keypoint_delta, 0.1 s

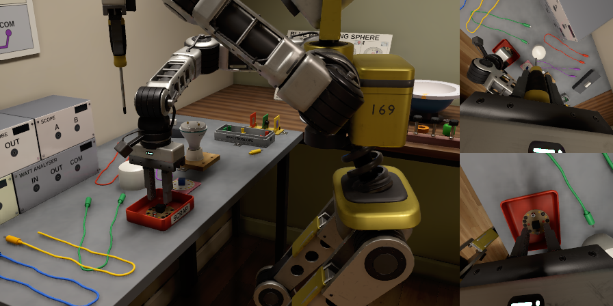R -158 450 909, 0 100 0, -90 0 44, 30. L -249 153 1046, -1 100 0, -22 -1 98, 31. Base. Camera 496, 0 36 93, 100 1 0

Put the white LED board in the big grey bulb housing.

R505478522507500504494500498 L500500500507499470493499531 B500500500
